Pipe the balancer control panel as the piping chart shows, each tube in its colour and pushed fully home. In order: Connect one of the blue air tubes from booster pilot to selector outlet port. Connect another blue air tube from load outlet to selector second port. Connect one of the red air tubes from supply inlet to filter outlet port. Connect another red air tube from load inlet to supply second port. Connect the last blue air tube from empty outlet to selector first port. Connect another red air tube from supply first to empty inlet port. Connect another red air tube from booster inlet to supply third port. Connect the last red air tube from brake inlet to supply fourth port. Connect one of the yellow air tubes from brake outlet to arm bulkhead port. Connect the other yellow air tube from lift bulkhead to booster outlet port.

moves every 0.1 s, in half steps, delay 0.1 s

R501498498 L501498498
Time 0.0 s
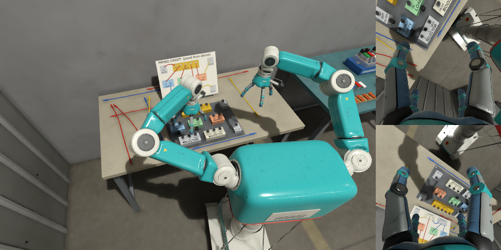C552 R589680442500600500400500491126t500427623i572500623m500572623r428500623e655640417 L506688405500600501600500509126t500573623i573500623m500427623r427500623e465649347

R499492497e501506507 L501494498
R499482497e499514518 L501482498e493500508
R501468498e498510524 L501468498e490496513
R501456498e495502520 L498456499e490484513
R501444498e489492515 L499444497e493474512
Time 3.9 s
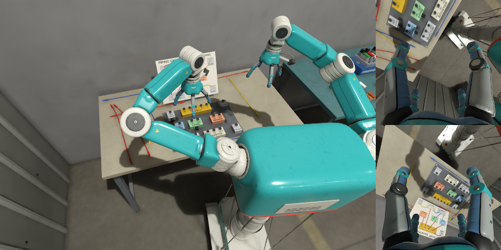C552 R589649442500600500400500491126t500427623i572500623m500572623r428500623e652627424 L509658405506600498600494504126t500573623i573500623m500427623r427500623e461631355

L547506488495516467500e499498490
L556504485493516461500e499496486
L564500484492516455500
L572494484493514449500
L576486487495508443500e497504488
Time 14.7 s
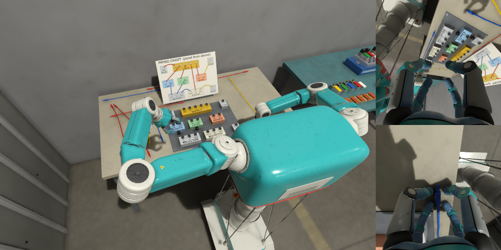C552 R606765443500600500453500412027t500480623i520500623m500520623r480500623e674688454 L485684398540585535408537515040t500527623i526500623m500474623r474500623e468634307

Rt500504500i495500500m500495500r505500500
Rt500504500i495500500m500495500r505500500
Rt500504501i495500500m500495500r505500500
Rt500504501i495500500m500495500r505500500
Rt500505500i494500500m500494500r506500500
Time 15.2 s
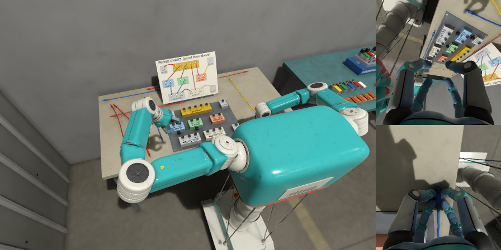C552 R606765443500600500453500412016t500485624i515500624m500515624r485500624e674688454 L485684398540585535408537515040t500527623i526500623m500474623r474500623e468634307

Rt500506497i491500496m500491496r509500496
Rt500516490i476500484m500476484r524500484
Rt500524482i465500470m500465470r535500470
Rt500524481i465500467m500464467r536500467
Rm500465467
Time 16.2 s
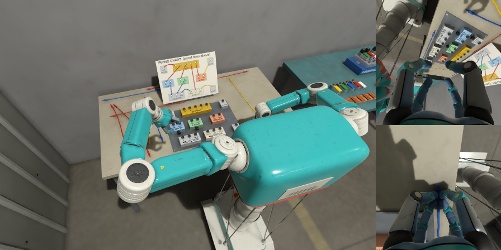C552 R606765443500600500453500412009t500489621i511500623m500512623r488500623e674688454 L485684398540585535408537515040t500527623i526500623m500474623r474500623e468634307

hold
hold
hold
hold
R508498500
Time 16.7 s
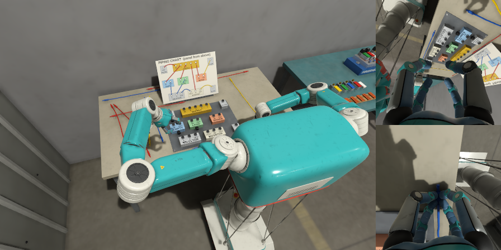C552 R606765443500600500453500412009t500489621i511500623m500512623r488500623e674688454 L485684398540585535408537515040t500527623i526500623m500474623r474500623e468634307

R519496505
R527494507
R526496505
R520498503
hold
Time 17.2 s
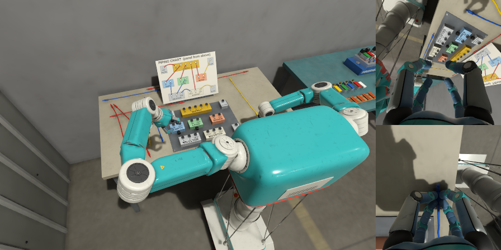C552 R612764444500600500453500412009t500489621i511500623m500512623r488500623e679687454 L485684398540585535408537515040t500527623i526500623m500474623r474500623e468634307

R502496501
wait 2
Rt500521485i468500473m500468472r532500472
Rt500507493i484500487m500484487r517500487
Rt500491500i506500498m500506498r494500498
Rt500484502i515500501m500515501r486500501
Rt500483503i517500502m500517502r484500501
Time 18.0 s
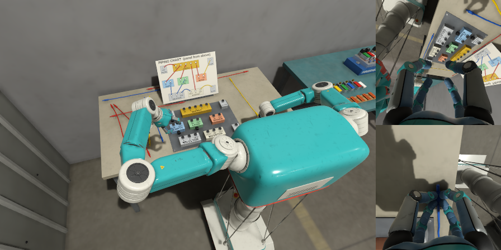C552 R612764445500600500453500412014t500485620i513500620m500514621r486500621e679686454 L485684398540585535408537515040t500527623i526500623m500474623r474500623e468634307

Rt500490502i513500502m500512502r488500502
Rt500497501i505500501m500505501r495500501
Rt500501500
Rm500499500
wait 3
R499486498501500496500
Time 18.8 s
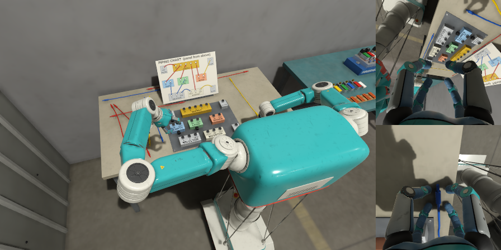C552 R612764445500600500453500412040t500473623i527500623m500527623r473500624e679686454 L485684398540585535408537515040t500527623i526500623m500474623r474500623e468634307

R495466496503500490500
R487454496506500477500
R477458494511500461500
R469464491515500452500
R470470490516500448500
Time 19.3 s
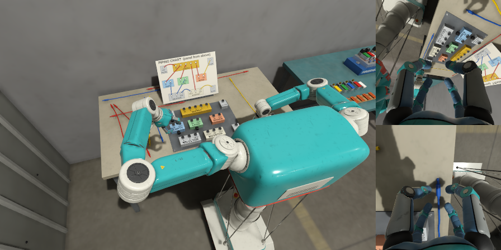C552 R609756444521598506455515412039t500473623i527500623m500527623r473500624e661681456 L485684398540585535408537515040t500527623i526500623m500474623r474500623e468634307

R470472490517500447500e366480482
R472472488515500446500e363468470
R474474491515500454500e381462465
R479480492511500468500e412470467
R489488495505500481500e446482477
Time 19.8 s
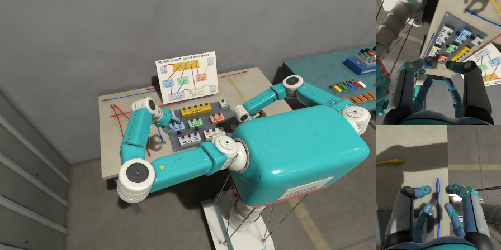C552 R602749442561577519468545417039t500473623i527500623m500527623r473500624e630674449 L485684398540585535408537515040t500527623i526500623m500474623r474500623e468634307

R496494499502500492500
hold
hold
hold
hold
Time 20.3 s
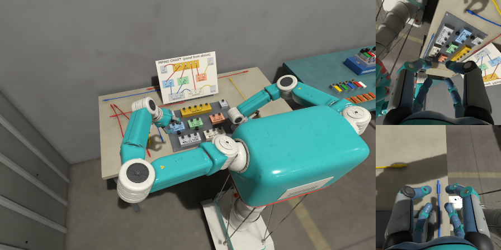C552 R601748442566573520471548417039t500473623i527500623m500527623r473500624e627673448 L485684398540585535408537515040t500527623i526500623m500474623r474500623e468634307

hold
R502500499
hold
hold
hold
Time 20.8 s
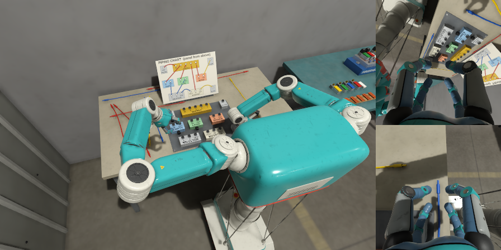C552 R601748442566573520471548417039t500473623i527500623m500527623r473500624e627673448 L485684398540585535408537515040t500527623i526500623m500474623r474500623e468634307

R510510501t500503499i495500498m500495498r505500498e498498499
R522524504501498498500t500511496i482500493m500483493r518500493e498496499
R533536509501496498500t500504499i494500498m500494498r507500498e507502504
R537546510t500511496i484500493m500484493r517500493
R531554509500498500500t500496503i507500504m500507504r493500504
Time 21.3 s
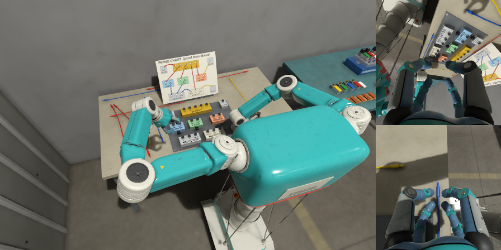C552 R606754443566572521473549417022t500480621i517500620m500516620r484500620e628674448 L485684398540585535408537515040t500527623i526500623m500474623r474500623e468634307

R522554504i508500504
R510540501500498500500t500493503
R502520501
R501512498m500505501r495500501
Rm500507502r493500502
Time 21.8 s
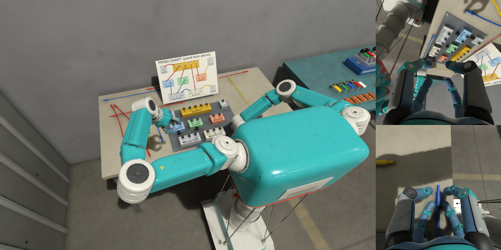C552 R610764444566572522474549417028t500476623i523500623m500518621r483500621e629680447 L485684398540585535408537515040t500527623i526500623m500474623r474500623e468634307

Rm500509503r491500503
Rm500511504r489500504
Rt500505500i496500500m500504504r496500504
Ri495500500m500502503r499500503
Rt500505500i495500500m500501503r500500503
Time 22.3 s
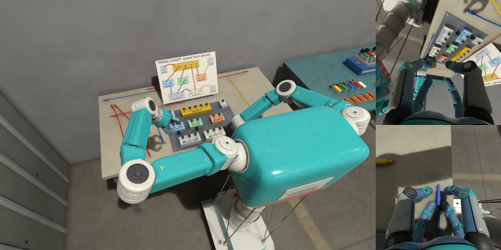C552 R610764444566572522474549417024t500479623i522500623m500516621r484500621e629680447 L485684398540585535408537515040t500527623i526500623m500474623r474500623e468634307

Rt500505500i495500500m500504502r496500502
Rt500505500i495500500
Rt500505500i495500500
Rt500505500i495500500
Rt500505500i494500500
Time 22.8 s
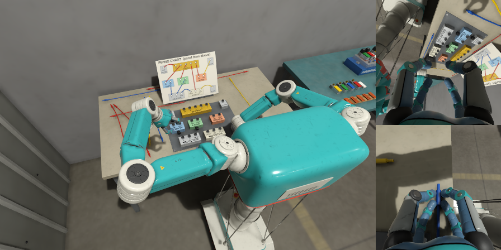C552 R610764444566572522474549417015t500486623i515500623m500515621r486500621e629680447 L485684398540585535408537515040t500527623i526500623m500474623r474500623e468634307

Rt500505500i494500500
Rt500505500i494500500
Rt500505500i494500499
Rt500505499i494500499
Rt500507496i489500494m500495499r506500498
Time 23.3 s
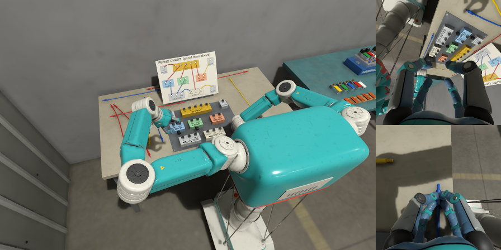C552 R610764444566572522474549417008t500493624i508500624m500515621r486500621e629680447 L485684398540585535408537515040t500527623i526500623m500474623r474500623e468634307

Rt500516488i475500481m500481489r520500488
Rt500525479i465500466m500469477r531500476
Rt500525478i464500463m500469475r532500474
Rm500469475
hold
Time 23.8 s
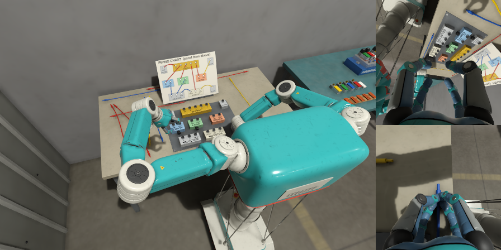C552 R610764444566572522474549417002t500497621i506500623m500513620r488500620e629680447 L485684398540585535408537515040t500527623i526500623m500474623r474500623e468634307

Rt500522481i464500464
hold
Rm500469474
hold
R502498501 L503498503
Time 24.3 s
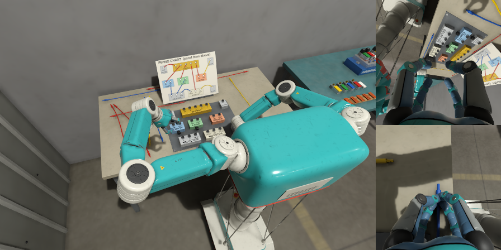C552 R610764444566572522474549417001t500498620i506500623m500512620r488500620e629680447 L485684398540585535408537515040t500527623i526500623m500474623r474500623e468634307

R502474501 L515498521
R502442501498502506500 L530498542
R499410502496506515500t500517487i469500473m500474482r526500481 L545500562
R499388504494512523500t500515489i472500477m500478485r523500484e553410540 L556502574
R497380503492516529500t500516488i471500475m500476483r524500483e568402538 L562502577502500499500
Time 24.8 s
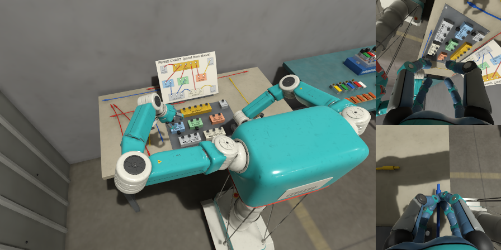C552 R610751444561577519468545417001t500498620i506500623m500512620r488500620e637667454 L492684408540585535408538515040t500527623i526500623m500474623r474500623e462634320

R497378503490516535500t500519485i468500470m500473479r527500479 L566500576
R498382501492516537500t500521483i465500466m500470476r530500475 L567498573
R497378503492518537500t500522481i464500464m500469474r532500473 L574498570e488496603
R498382501494518538500 L578500563e496494598
R496382501496518538500t500520484i466500468m500471477r529500477 L580502557502500499500e504498597
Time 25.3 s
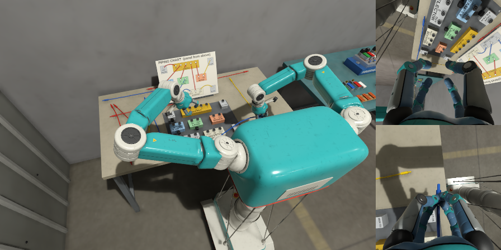C552 R608719445534594505444524421001t500498620i506500623m500512620r488500620e659645459 L511685428541584535409538515040t500527623i526500623m500474623r473500623e458634347

R494382500496518538500t500518487i469500473m500474481r526500481 L583508552e509502594
R491382504498518539500t500515489i472500477m500478485r523500484 L580520547e516504594
R479388509499518541500 L568542540
R463396513499520541500 L550566528
R439412518501520542500 L527586514
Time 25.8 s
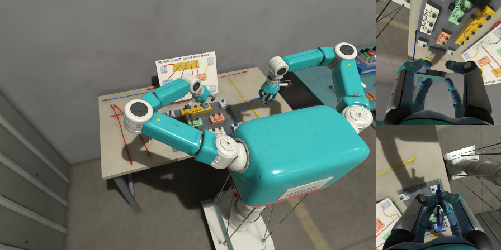C552 R604689447497600501427498432001t500498620i506500623m500513621r488500621e677633455 L531692441542583536409539515040t500527623i526500623m500474623r473500623e461637370

R421432524504518538500 L510590503
R433456519504512530500 L501570496
R455474512503508519500 L499544496e500516508
R482488505 L501518496
R496494501 L501502498
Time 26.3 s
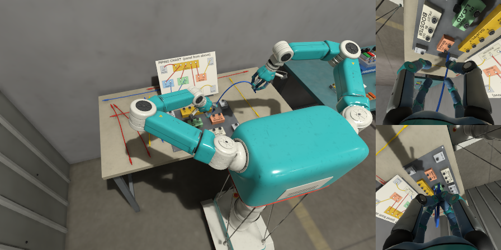C552 R588676452471596505422480441001t500498620i506500623m500513621r488500621e674631455 L534710443542583536409539515040t500527623i527500623m500474623r473500623e462644375

hold
hold
L501498498
hold
R501498496
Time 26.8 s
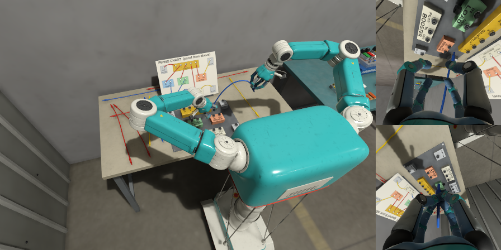C552 R587676452471596505422479441001t500498620i506500623m500513621r488500621e674631455 L533711443542583536409539515040t500527623i526500623m500474623r473500623e462644375

hold
hold
hold
hold
hold
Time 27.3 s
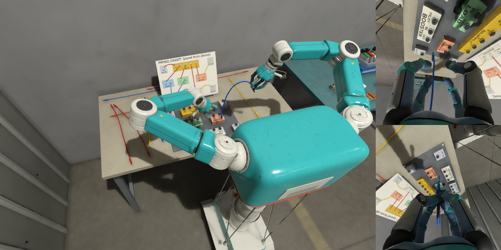C552 R587676452471596505422479441001t500498620i506500623m500513621r488500621e674631455 L533711443542583536409539515040t500527623i526500623m500474623r473500623e462644375

hold
hold
hold
hold
hold
